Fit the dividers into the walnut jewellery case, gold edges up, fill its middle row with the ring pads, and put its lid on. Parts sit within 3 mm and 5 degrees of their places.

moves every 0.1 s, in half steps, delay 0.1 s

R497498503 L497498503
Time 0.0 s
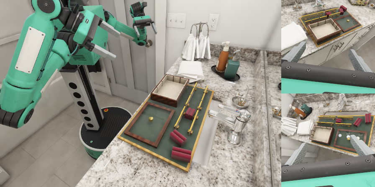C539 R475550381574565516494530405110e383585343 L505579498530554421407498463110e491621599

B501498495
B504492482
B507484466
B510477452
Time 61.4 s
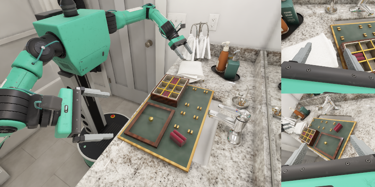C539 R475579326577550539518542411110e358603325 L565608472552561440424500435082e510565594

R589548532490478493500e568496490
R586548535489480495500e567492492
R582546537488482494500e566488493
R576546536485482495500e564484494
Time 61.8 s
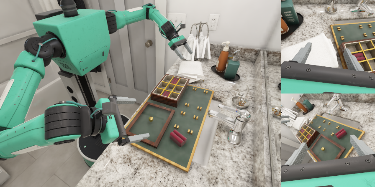C539 R496590333572550549535535413110e373602323 L565608472552561440424500435082e510565595

R572546535484482496500e564480494
R565542531484484496500e561476495
R557540529482484495500e555476497
R550536525482486495500e550476499
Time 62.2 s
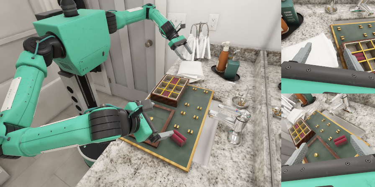C539 R514602342566554553550522416110e389597321 L565608472551561440424500435082e510565595

R545532518481488497500e547474499
R537530515481490497500e543474499
R530526511483492498500e536476500
R525522508485492499500e535480502
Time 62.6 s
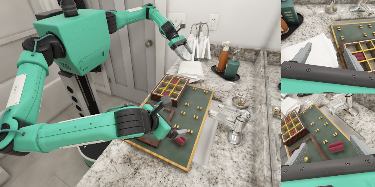C539 R523609346562559552557511419110e396592321 L565608473551561440424500435082e510565595

R520518506487492500500e532482503
R515514501489494499500e526484502 L497498501
R511510501492496498500e517488502
R506506501e513492502
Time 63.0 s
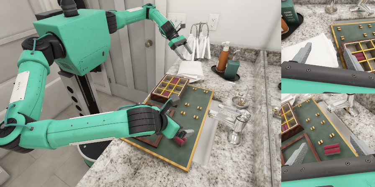C539 R528613347560564549562502422110e402588321 L565608473551561440424500435082e509565595

R502500501498500499500
hold
hold
hold
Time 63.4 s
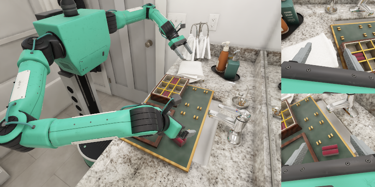C539 R530614347560564548563500422110e403587321 L565608473551561440424500435082e509565595

hold
R495498502
hold
R496496500
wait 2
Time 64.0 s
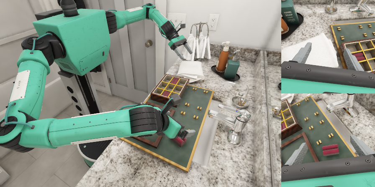C539 R529614347560564548563500422110e402587321 L565608473551561440424500435082e509565595

R497528501497498501468
R497556501
R496564503
R496554503
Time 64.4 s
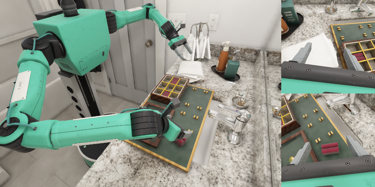C539 R529620347559565548563500423080e403589322 L565608473551561440424500435082e509565595

R497528501
R497506501
R497498501
hold
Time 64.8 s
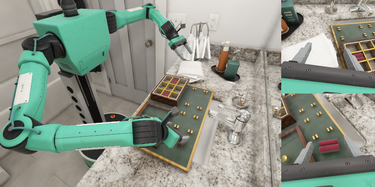C539 R529628348559565548563500423078e402592323 L565608473551561440424500435082e509565595

R498500499500498500500
R499506502
R501512507
R500516509
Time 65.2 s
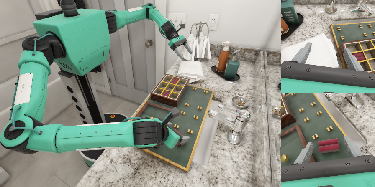C539 R529629348559565548564500423078e403593323 L565608473551561440424500435082e509565595

R499518506498500499500
R499524502
R499528502
R497522501
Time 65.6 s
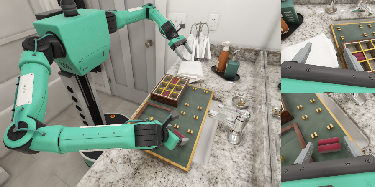C539 R529634349559565548564499423078e403595324 L565608473551561440424500435082e509565595

R498514499
R498506499
hold
hold
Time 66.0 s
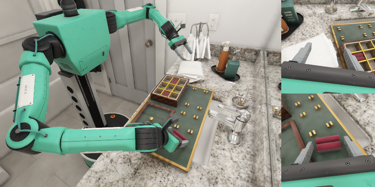C539 R530637349559565548564499423078e403597324 L565608473551561440424500435082e509565595

R497498501500500500460
R497498501500500500460
R497498501500500500460
R498498499500500500490
R498494499500500500490
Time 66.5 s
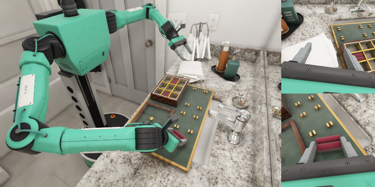C539 R529637349559565548564499423062e403597324 L565608473551561440424500435082e509565595

R497472501500500500490
R498448504
R497426514500504500500
R497418532500512500500
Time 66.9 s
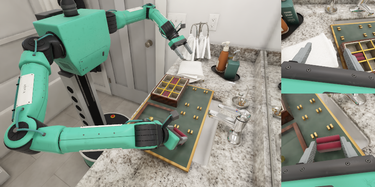C539 R530632349559565548564499423062e403594323 L565608473551561440424500435082e509565595

R498440557500522500500
R499472576500530500500
R501490586501534498500
R501498586501536498500
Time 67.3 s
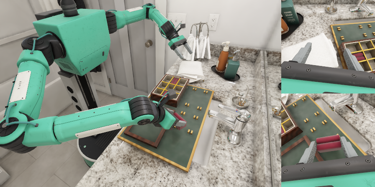C539 R529620360565566538551499414062e401587321 L565608473551561440424500435082e509565595

R498502587502536501500
R499500585500534500500
R500500583500534500500
R500500583500536500500
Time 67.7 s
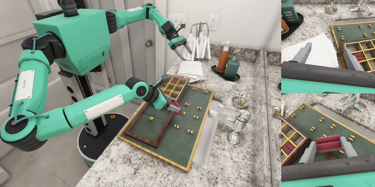C539 R530620379573565519527499404062e407588323 L565608473551561440424500435082e510565595

R498500582500536500500
R500500583501536498500e581534553
R501498581501536498500e586528560
R500500583500536500500e590528570
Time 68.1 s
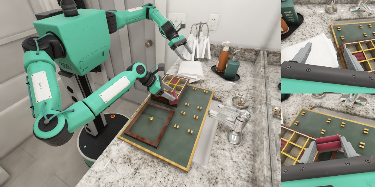C539 R530620398576565499500499400062e423597332 L565608473551561440424500435082e510565595

R498500584500536500500e591526582
R498500584500536500500e592504583
R498502584500536500500e596468580
R500502579500534500500e594444579
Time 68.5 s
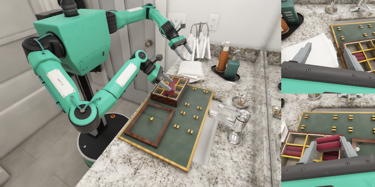C539 R530620416573565479473499404062e442601349 L565608473551561440424500435082e510565595

R499512560500526500500e570452565
R497520541500518500500e543470547
R497514519e520486526
hold
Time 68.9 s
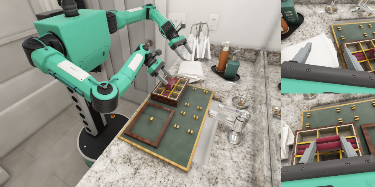C539 R531623431567564463453499412062e459590364 L565608473551561440424500435082e510565594

hold
hold
R501498498500502500500e505490503
R505500496e506484501
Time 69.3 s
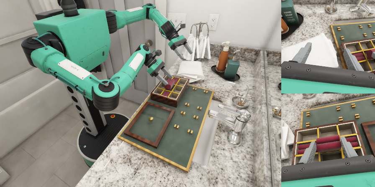C539 R531624431567565464453499412062e459590364 L565608473551561440424500435082e510565594

Re506480501
R499500497e504482500
R498510499501500498500e503488499
R498520499e504490502
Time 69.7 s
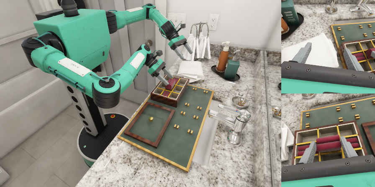C539 R532624430567565463452499412062e460586364 L565608473551561440424500435082e510565595

R496524498e505484503
R496524498e507478504
R498522499500500500500e507480504
R496518500e506486505
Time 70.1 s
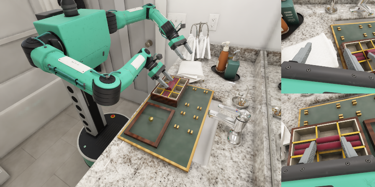C539 R532630430567564463452499412062e461583364 L565608473551561440424500435082e510565595

R496508500e504492505
hold
hold
hold
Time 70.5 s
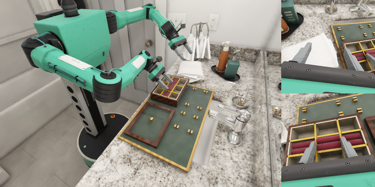C539 R532632430567564463452499412062e462581364 L565608473551561440424500435082e510565595

R498498499500500500512
hold
hold
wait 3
R492470489500498500468
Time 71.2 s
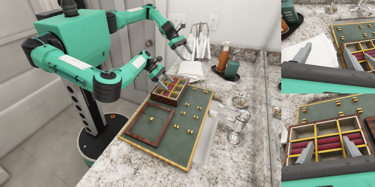C539 R532632430567564463452499412074e462581364 L565608473551561440424500435082e510565595

R486444475499494497500
R471450447499486497500
R459472423501478498500
R455486408501476498500e410470394
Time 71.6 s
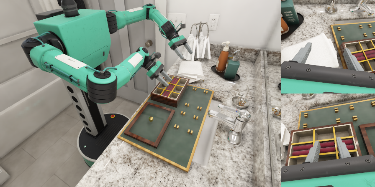C539 R528624422570564468459499409042e452574350 L565608473551561440424500435082e510565595

R453494407499476497500e398474396
R452496406499474497500e386480406
R452498408499474497500e377486415
R452496408499476497500e372484426
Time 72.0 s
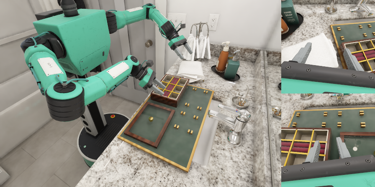C539 R519623404576562480475499403042e434570333 L565608473551561440424500435082e510565595

R451498407499476497500e365482435
R451500407499476497500e361484447
R454508414499476497500e374488465
R467524438501482498500e410498479
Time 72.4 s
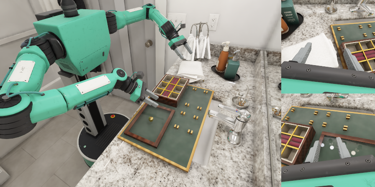C539 R509623384579561494494499400042e405567319 L565608473551561440424500435082e509566595

R481538466501492498500e459512493
R493530487500496500500e486514497
R499508497
hold
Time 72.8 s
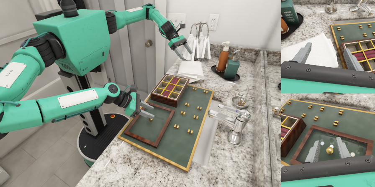C539 R504629374580560502503499400042e392568316 L565608473551561440424500435082e510566595

hold
R495520502
R494540504
R496544503
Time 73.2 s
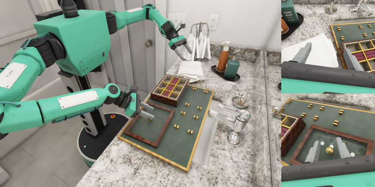C539 R504632374580560502503499400042e392571316 L565608473551561440424500435082e509566595

R497534501
R497524501
R498514499
R498506499498502499500
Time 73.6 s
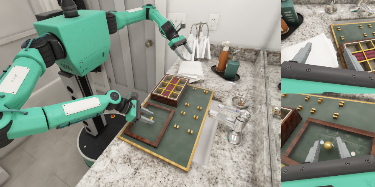C539 R504639375580560502503499400042e392575317 L565608473551561440424500435082e510566595

hold
R497498501500500500500
R497498501
R497498501500500500460
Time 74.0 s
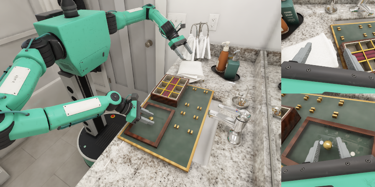C539 R504640375580560501502499400042e392576317 L565608473551561440424500435082e509566595

R497498501500500500460
R497498501500500500460
hold
R498494499
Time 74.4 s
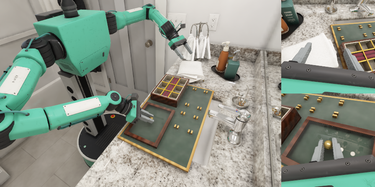C539 R504640375580560501502499400021e392576317 L565608473551561440424500435082e509566595

R497472501
R499442502
R499414502e496448495
R496396503e493436496
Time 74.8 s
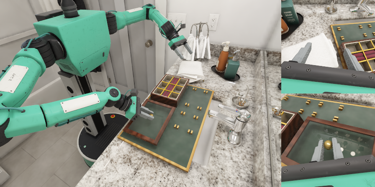C539 R504632375580560501502499400021e392573316 L565608472551561440424500435082e509566595

R496390503e489436499
R499392502501500498500e492438503
R499392502e491438504
R503394508e495442504
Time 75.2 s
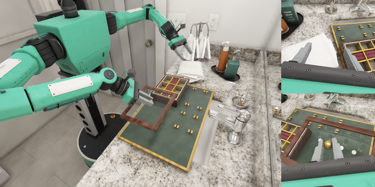C539 R504609375580560501502499400021e389559316 L565608473551561440424500435082e509566595

R514412530e529452510
R529440557e564464515
R541468577e592476522
R547490589e611486534 L499500502500502500500
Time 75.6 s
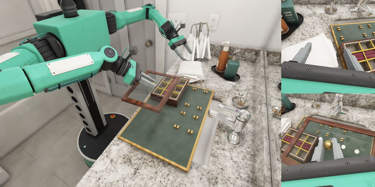C539 R508593383580560501502499400021e395548318 L564607473552561440424500435082e509566595

R548498594e614490540
R548496592501502498500e612494548
R544496590e605494554
R545498592e601496558
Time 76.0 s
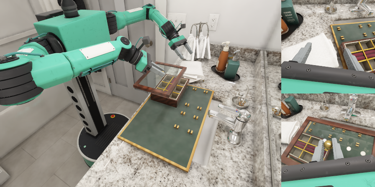C539 R520593404580560500501499400021e419545327 L565608473551561439423500436082e509566595

R545500592500500500500e597498565
R544500590e590498570
R543508587e583506571
R539524578e574522567
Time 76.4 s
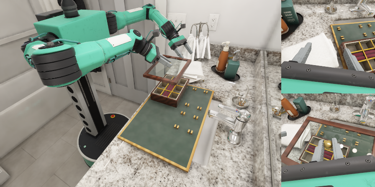C539 R530594424580560499500499400021e441544341 L565608473551561439424500436082e509566595

R523556548e549540541
R507586517e528558519
R498600499e517572506
R496598495500500500500e512572504
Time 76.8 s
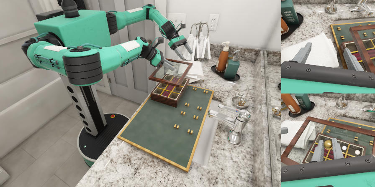C539 R536608433580560500500499400021e452551351 L565608473551561439424500436082e509566595

R495584497e510556507
R496560500e506542505
R496530500e504524505
hold
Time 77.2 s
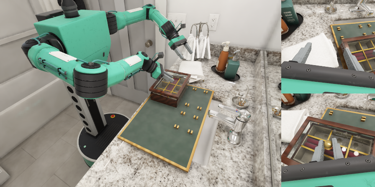C539 R535625433580560499500499400021e454564352 L565608473551561439424500436082e509566595

hold
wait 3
R496496498
hold
R496496498
